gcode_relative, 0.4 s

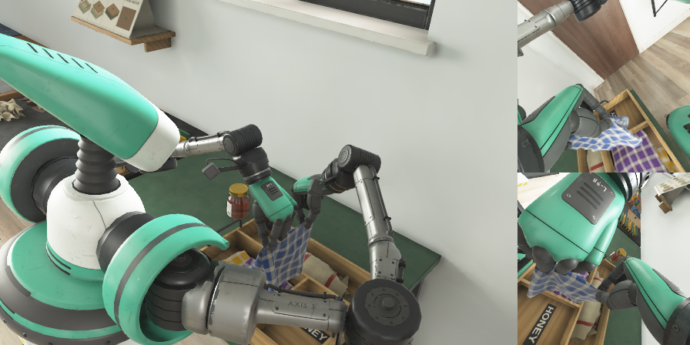R 445 -145 254, 1 0 -100, 4 100 0, 0, tips 14 37 125, 16 52 126, 7 45 63, -10 43 56, -22 42 51. L 329 -146 255, -1 0 -100, 0 100 0, 0, tips 15 -38 125, 16 -53 126, 6 -45 63, -10 -43 56, -22 -42 51. Base. Camera -246 -644 888, 62 58 -52, 70 -71 5

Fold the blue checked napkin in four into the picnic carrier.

T1 G91 G1 X-5.5 Y-35.0 Z-13.5 A0.2 B0.4 C-0.1 S0.4
T2 G91 G1 X-4.9 Y-35.0 Z-14.6 A0.0 B0.0 C0.0 S0.3
